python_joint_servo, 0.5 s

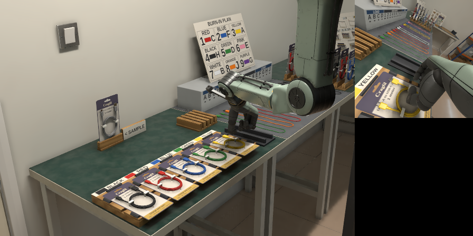R joints 30 -7 95 -32 -74 85, 386 -281 44, 16 1 -99, -28 -96 -6, 10, tips 22 35 129, 24 77 130, 8 53 89, -13 48 80. Torso joints 840. Base. Camera -150 1061 679, 48 -80 -37, -87 -50 -4
arm.servo_j([0.515, -0.124, 1.654, -0.561, -1.286, 1.487])
arm.gripper.move(0.010)
arm.move_thumb(0.022, 0.035, 0.129)
arm.move_index(0.024, 0.077, 0.130)
arm.move_middle(0.008, 0.053, 0.089)
arm.move_ring(-0.013, 0.048, 0.080)
torso.move(0.840)
base.move(0.000, 0.000, 0.000)

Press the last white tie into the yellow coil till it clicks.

arm.servo_j([0.528, -0.164, 1.844, -0.540, -1.407, 1.395])
arm.gripper.move(0.026)
arm.move_thumb(0.022, 0.023, 0.131)
arm.move_index(0.022, 0.089, 0.131)
arm.move_middle(0.008, 0.053, 0.090)
base.move(0.000, 0.000, -0.001)
